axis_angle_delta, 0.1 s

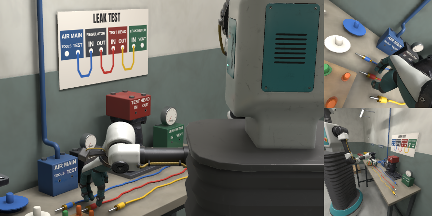R 375 -387 829, 0 0 -100, 64 -76 0, 30, tips 15 24 124, 24 69 126, 6 70 125, -10 40 66, -22 39 60. Base. Camera 230 1004 1411, -3 -97 -22, -100 3 1

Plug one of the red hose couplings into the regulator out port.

position: 0.0 0.0 -1.4; rotation: 0.08 -0.34 0.94 0.2; thumb: 0.0 0.0 0.0; index: 0.0 0.0 0.0; middle: 0.0 0.0 0.0; ring: 0.0 0.0 0.0; little: 0.0 0.0 0.0
base: 0.0 0.0 0.0
